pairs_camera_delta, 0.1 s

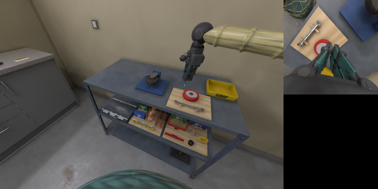R 276 -104 619, 0 77 64, -4 -64 77, 7. Camera 466, 0 -77 -64

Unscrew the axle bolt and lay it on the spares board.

position x=+25 y=+16 z=-3 rotation rx=-0.3 ry=+7.3 rz=+6.1 grip=-7
